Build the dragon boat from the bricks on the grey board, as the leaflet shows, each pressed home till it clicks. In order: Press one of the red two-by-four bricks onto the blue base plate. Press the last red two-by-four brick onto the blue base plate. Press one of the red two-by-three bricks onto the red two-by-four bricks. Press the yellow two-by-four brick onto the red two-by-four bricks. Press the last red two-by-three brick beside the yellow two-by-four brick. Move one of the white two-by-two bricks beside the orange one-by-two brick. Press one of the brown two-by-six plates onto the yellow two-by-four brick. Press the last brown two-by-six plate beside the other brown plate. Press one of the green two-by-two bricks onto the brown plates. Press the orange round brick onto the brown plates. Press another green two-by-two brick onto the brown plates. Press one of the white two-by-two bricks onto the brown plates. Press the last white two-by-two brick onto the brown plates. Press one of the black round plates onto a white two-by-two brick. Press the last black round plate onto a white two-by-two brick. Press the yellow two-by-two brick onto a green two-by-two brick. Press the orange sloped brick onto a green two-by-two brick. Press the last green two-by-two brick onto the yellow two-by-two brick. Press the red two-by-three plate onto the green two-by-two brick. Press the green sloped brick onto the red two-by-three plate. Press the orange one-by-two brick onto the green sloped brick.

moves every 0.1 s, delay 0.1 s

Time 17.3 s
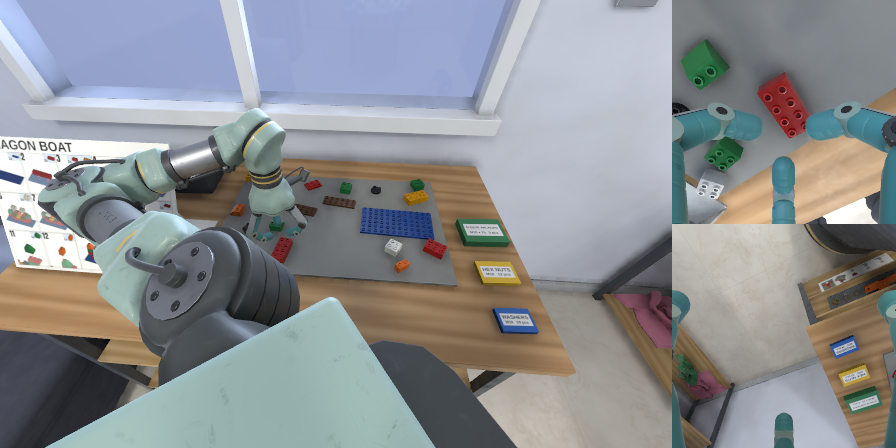C546 R604557243500600500449500586142t500418647i571541647m429541647e616521177 L464617350500600500597500476035t500526632i522487632m478487633e400571324 E559546

hold
hold
L500505498
L499512497500501500500
L499520496
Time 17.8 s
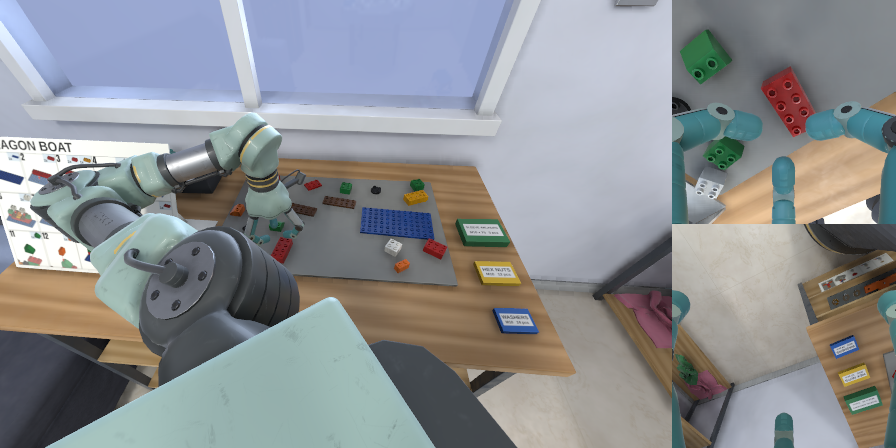C546 R604558243500600500449500586142t500418647i571541647m429541647e615521177 L463619350500600500597500477035t500526632i522487632m478487633e399571322 E559546

L499523497
L499521498e500510496
L500516498e501511497
L500509498e500507498
hold
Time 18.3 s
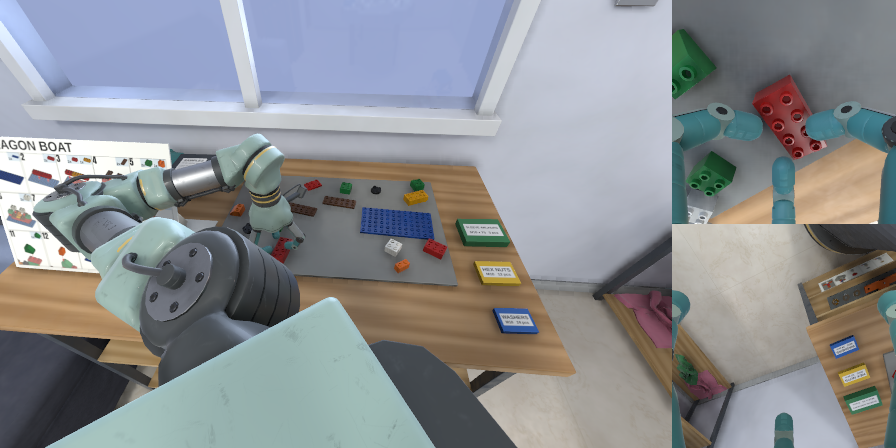C546 R604558243500600500449500586142t500418647i571541647m429541647e616521177 L463628349500600500597500476035t500526632i522487632m478487633e399576320 E559546

hold
L499499499500501500500
hold
hold
Lt500494500i497502500m504502500
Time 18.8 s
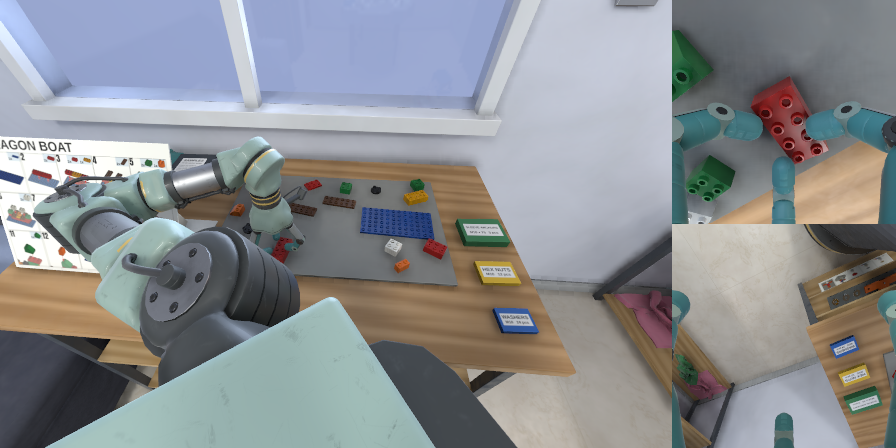C546 R604557243500600500449500586142t500418647i571541647m429541647e615521177 L463629349500600500597500476035t500526632i522487632m478487633e399575320 E559546

Li496503500m504503500
Lt500494500m504503500
Lt500501500i496503500m504503500
Li496503500m504503500
L500499499i496502500m504503500
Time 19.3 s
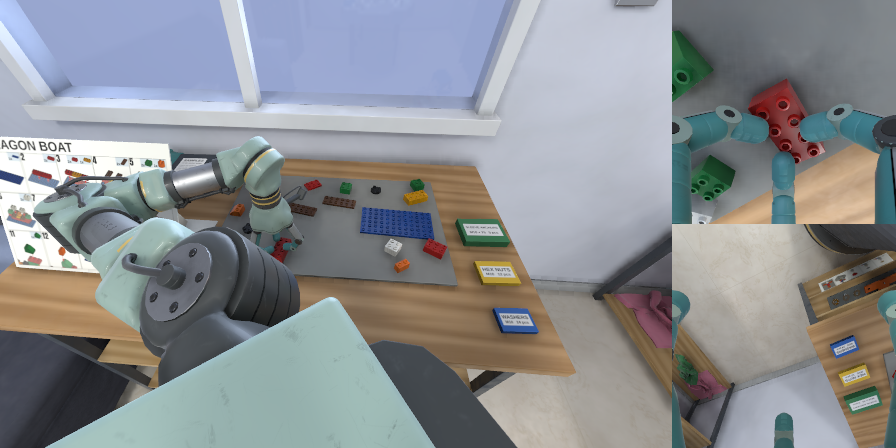C546 R604557243500600500449500586142t500418647i571541647m429541647e615521177 L463629349500600500597500476025t500522633i517490632m483490633e399575320 E559546

Li496502500m504503500
Lt500499500i499500500m501500500
Lt500497499i497501498m503501498
Lt500495498i496502497m505502497
L500497499i495503496m505503496
L500489499
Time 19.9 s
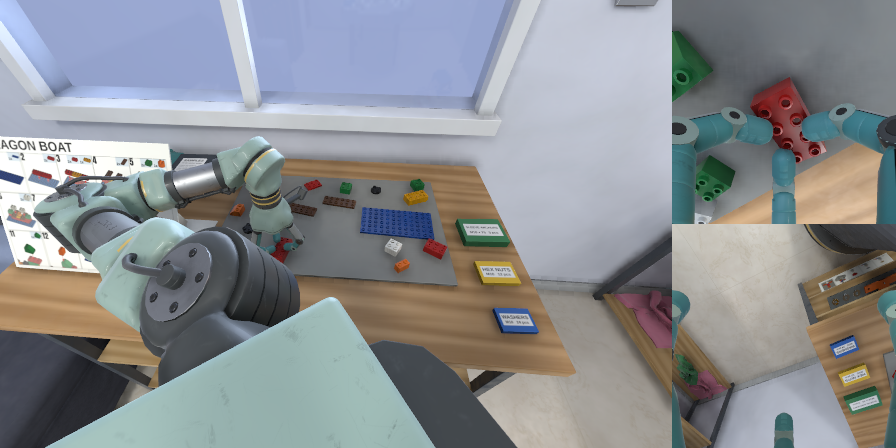C546 R604557243500600500449500586142t500418647i571541647m429541647e615521177 L463629349500600500597500476022t500523633i515491633m485491633e399575320 E559546

L501480499
L505474501t500495497
L511474502500502500500e509491517
L524479506500508500500i494503496e518491529
L538485510500516500500e529489541
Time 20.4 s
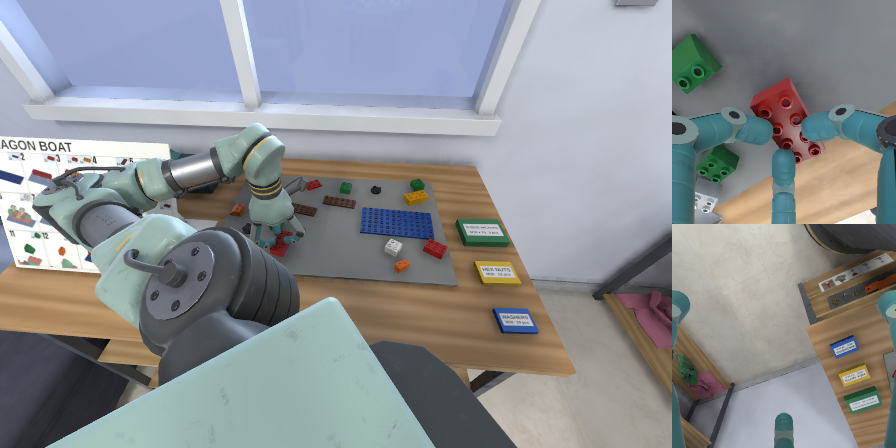C546 R604557243500600500449500586142t500418647i571541647m429541647e616521177 L464622349500600500597500475022t500523633i515491632m485491633e400572323 E559546

L551490514500524500500i494504496m506504496e539482551
L559492517500529500500e549476555
L563493517500532500500e553472553
L564493517500533499500t500494496i493504495
L564494517500534499500m507505495
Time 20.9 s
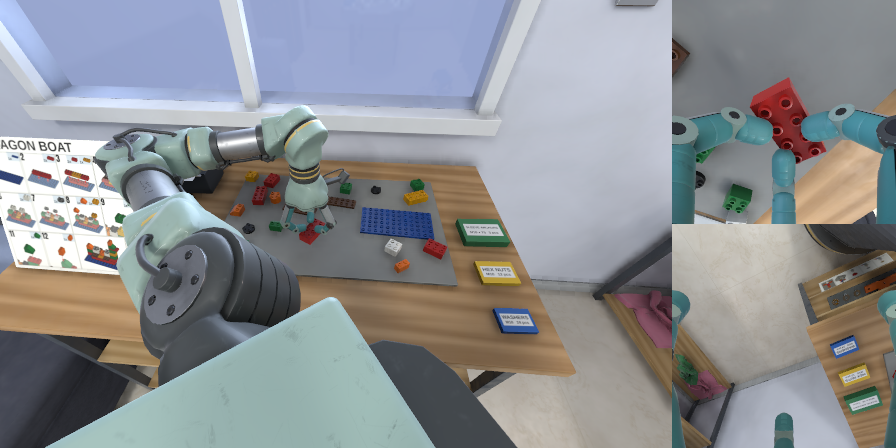C546 R604558243500600500449500586142t500418647i571541647m429541647e615521177 L485618355499600500583500445022t500523633i515491632m485491633e416564343 E559546

L564496518500534499500
L565498518501534499500
L565500518501533499500
L565501517500533499500
L564502518500533499500
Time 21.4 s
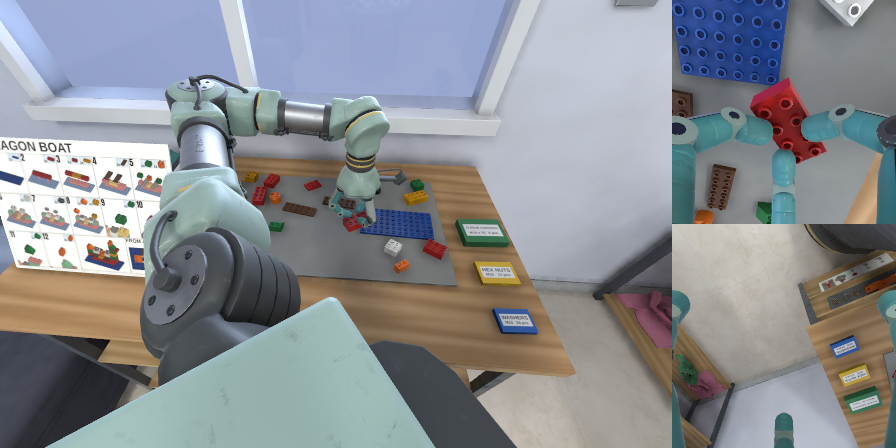C546 R604558243500600500449500586142t500418647i571541647m429541647e615521177 L515617364499600500542501409022t500523633i515491632m485491633e449546361 E559546

L563503517500533499500
L559504516500531499500
L552505514500527499500
L542507511501522499500
L528510507501515499500
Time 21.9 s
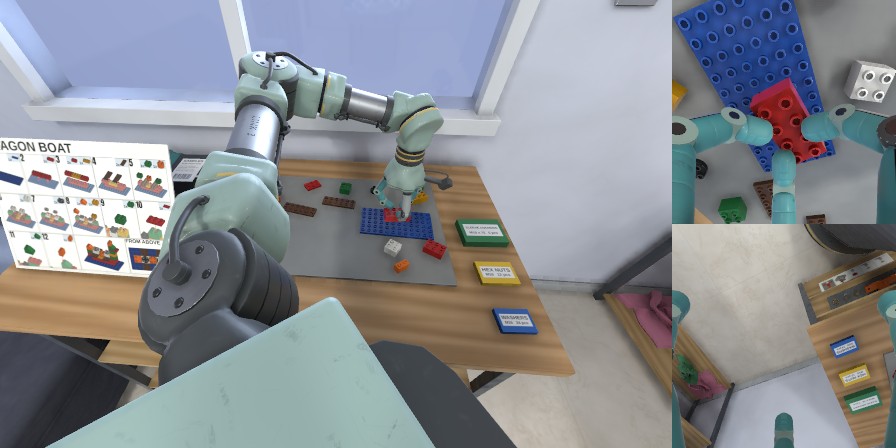C546 R604558243500600500449500586142t500418647i571541647m429541647e615521177 L540619372499600499498499400022t500523633i515491632m485491633e475542364 E559546

L516512504501509499500
L507508501
hold
hold
L499499499
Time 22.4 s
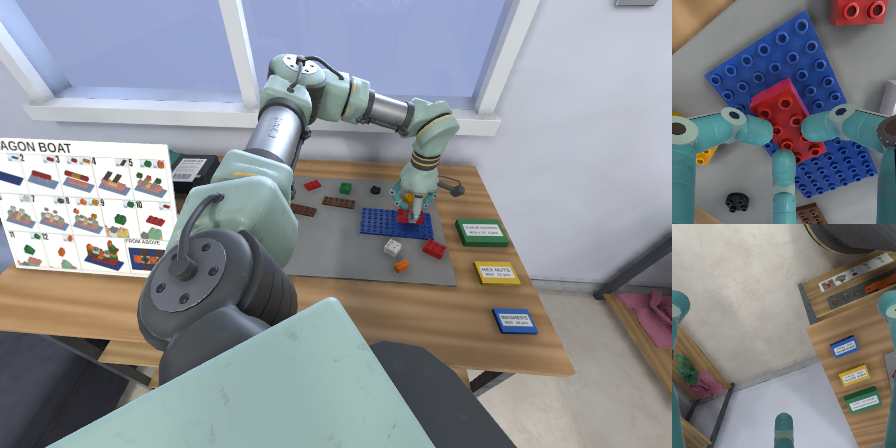C546 R604558243500600500449500586142t500418647i571541647m429541647e615521177 L547623374500600500487500401022t500523633i515491632m485491633e479543363 E559546

hold
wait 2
L499502499500499500500
L499505498
L499506498500498501500
hold
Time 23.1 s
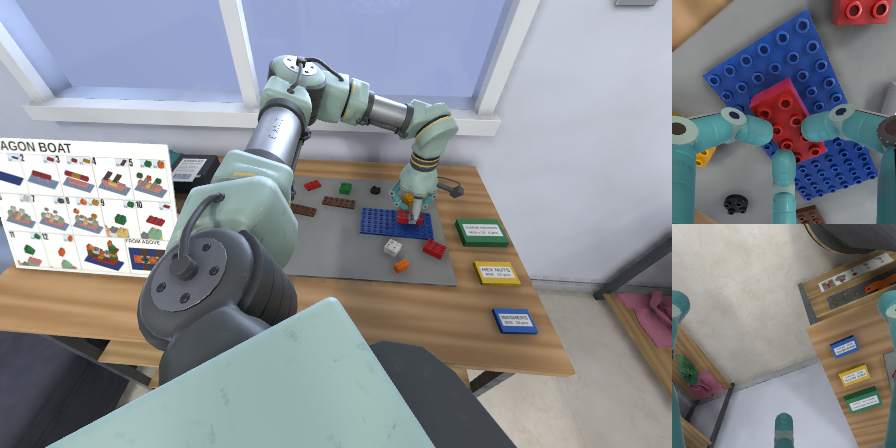C546 R604558243500600500449500586142t500418647i571541647m429541647e615521177 L546625374500600500488500401022t500523633i515491632m485491633e480544364 E559546

hold
L500498499500500500500
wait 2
L500499499
L500500499500500499500
hold
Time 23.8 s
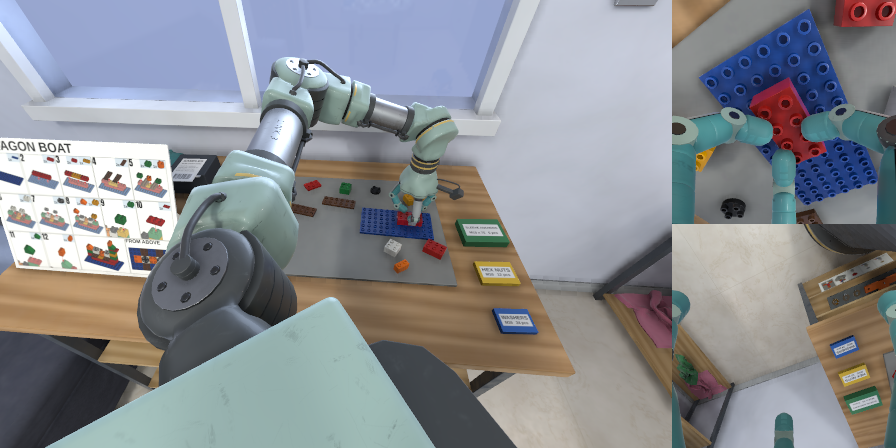C546 R604558243500600500449500586142t500418647i571541647m429541647e615521177 L546626374499600500489500401022t500523633i515491632m485491633e480545364 E559546

L499500499
L500500498
hold
L500499499
L499499500t500493496i493505496m506504496
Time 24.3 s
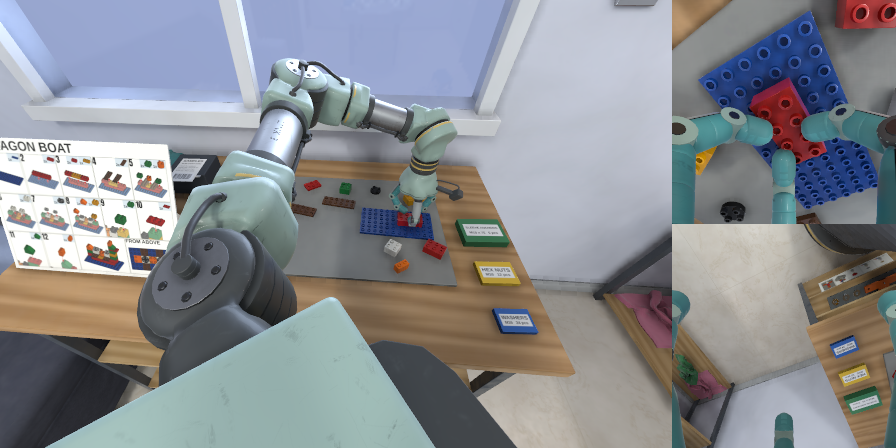C546 R604558243500600500449500586142t500418647i571541647m429541647e615521177 L547626373500600500489500401022t500523633i515491632m485491633e480545364 E559546

L498499500
L498499499
L498499497
L499499497
L500499498
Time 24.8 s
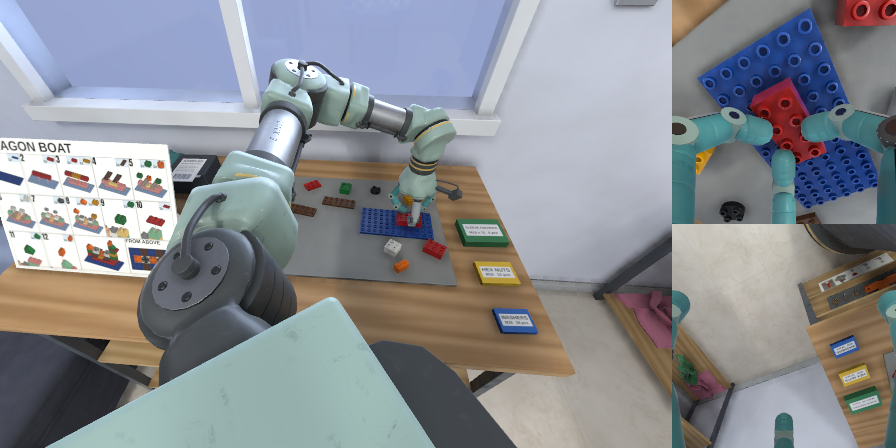C546 R604558243500600500449500586142t500418647i571541647m429541647e615521177 L546626374500600500489500401022t500522633i515491633m485491633e480545364 E559546

L501499499
L501502499
L500505499
L499508499
L499511499
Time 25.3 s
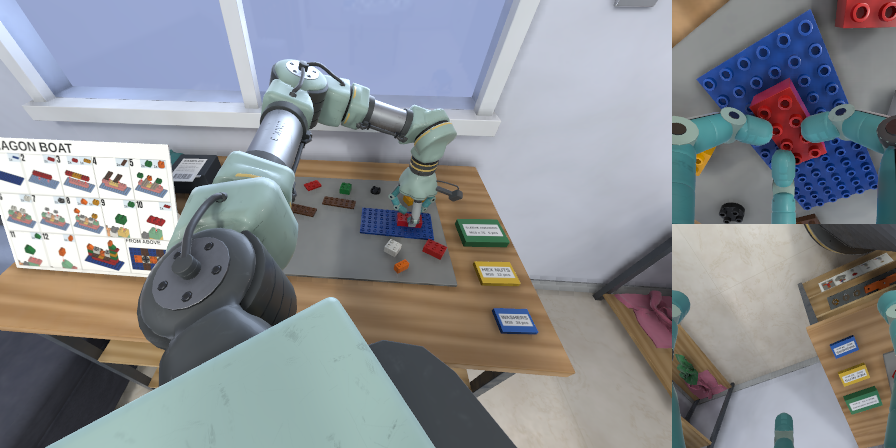C546 R604558243500600500449500586142t500418647i571541647m429541647e615521177 L547627374500600500489500401022t500522632i515491633m485491632e480545364 E559546

L499513499
L499515499
L499516499t500495498m507505496
L499517499
L499517500
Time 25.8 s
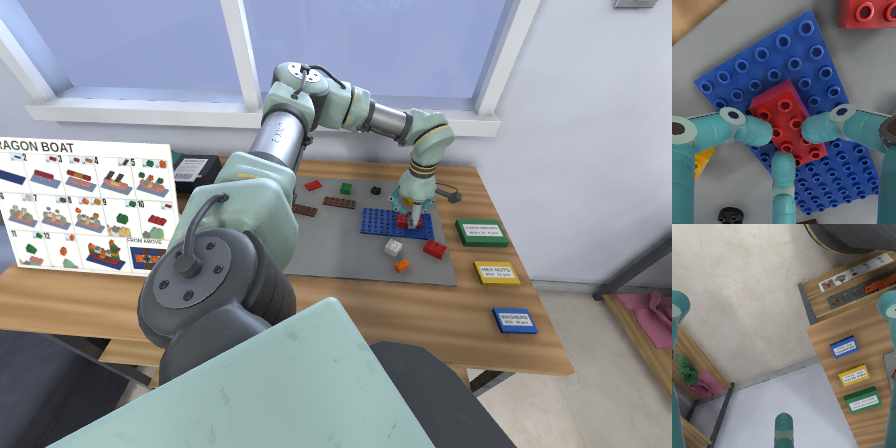C546 R604558243500600500449500586142t500418647i571541647m429541647e616522178 L547628375501600500488500401023t500523631i516491631m485491630e481547365 E559546

L499516500
L499511499
L499506499
L499501499500500501500
L499496499
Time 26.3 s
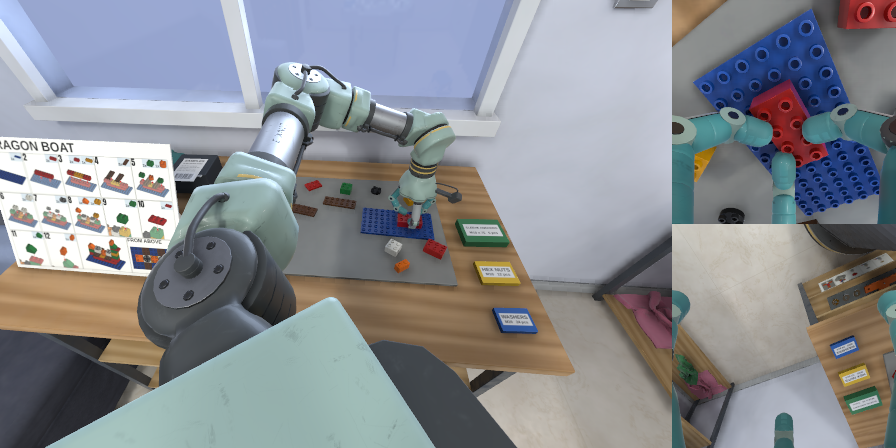C546 R604558243500600500449500586142t500418647i571541647m429541647e616522178 L547628374501600500488500401023t500523631i515491631m485491630e481547365 E559546

L498496499
hold
hold
hold
hold
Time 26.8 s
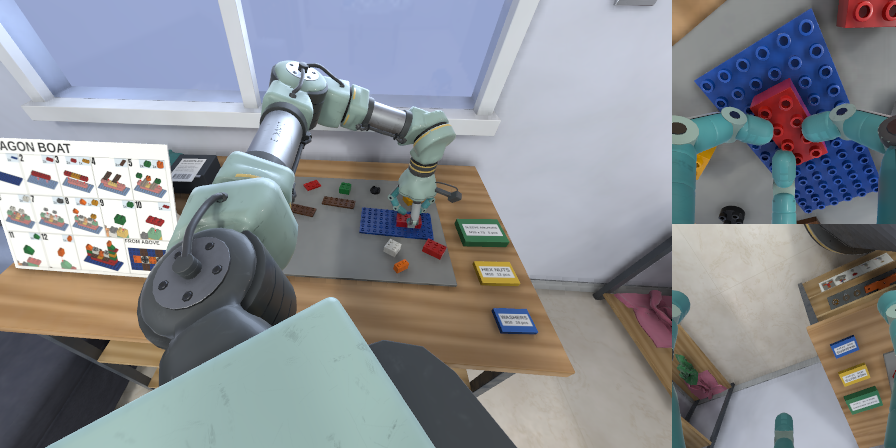C546 R604558243500600500449500586142t500418647i571541647m429541647e615521177 L546628374500600500488500401022t500523632i515491633m485491632e480546364 E559546

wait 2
L500497499t500497499i496502498m504502498
Lt500500499i499500500m501500500
L500496499t500502500i501499500m499499500
L500495499t500503500i503498500m497498500
L498489499t500505500i504498500m496498500
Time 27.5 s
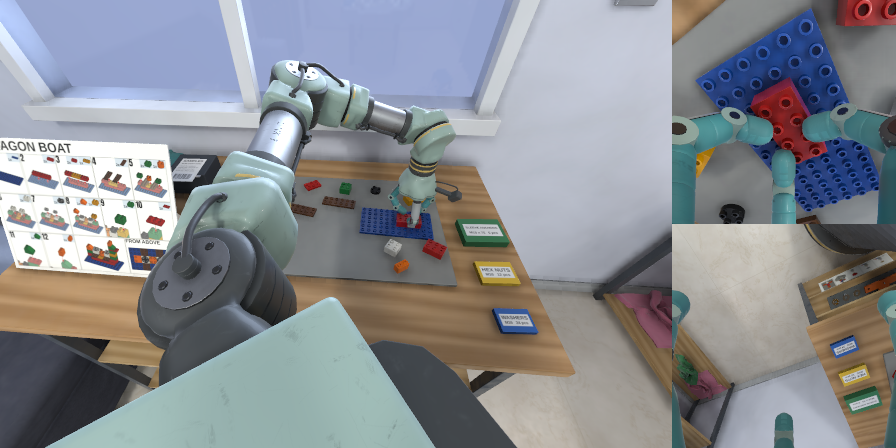C546 R604558243500600500449500586142t500418647i571541647m429541647e615521177 L546627374500600500488500401023t500524632i515491633m485491632e480546364 E559546

L494484500t500502500i506497500m494497500
L483482502500498500500m495497500
L472484505500494500500t500499500
L456486509500486500500t500499500i502499500
L445488512500477500500
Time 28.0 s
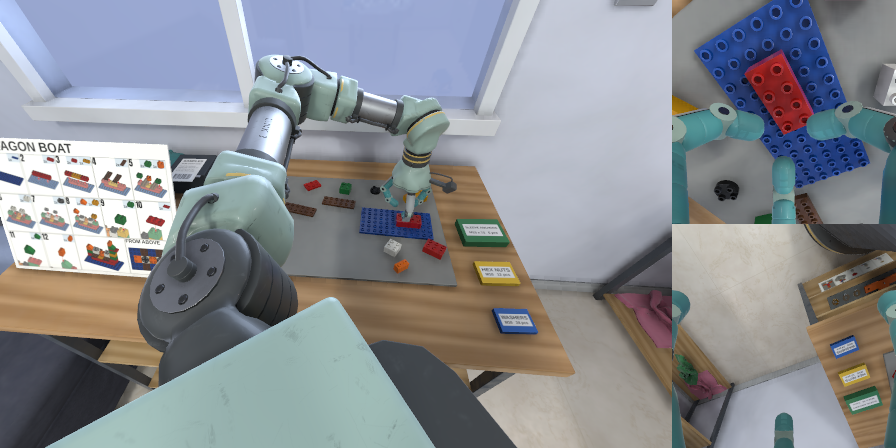C546 R604558243500600500449500586142t500418647i571541647m429541647e615521177 L540622375500600500492500400035t500527632i522488633m479487632e474544364 E559546

L437490514500471500500
L434491515500469501500
L434492515500468501500
L434492515500468501500
L433492515500468500500
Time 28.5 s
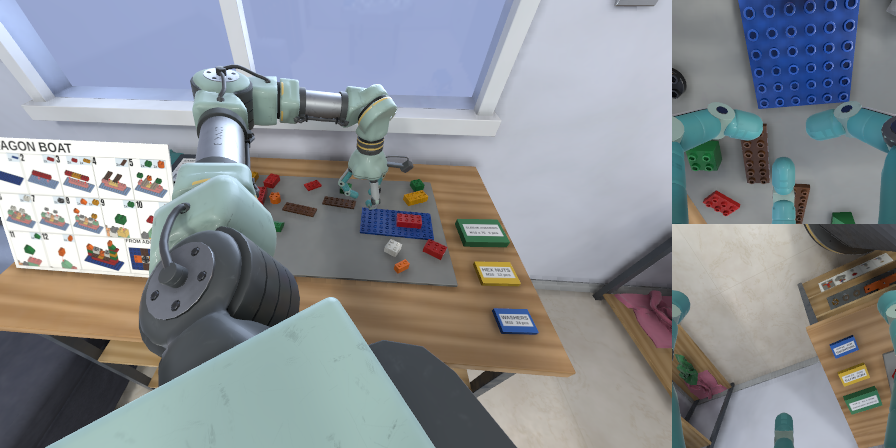C546 R604558243500600500449500586142t500418647i571541647m429541647e615521177 L514618382500600500534500406035t500526632i522487633m478487632e450547361 E559546

L433493515500468500500
L432494515500468500500
L433495515500468501500
L433496515500467501500
L433497515500467501500e468520477
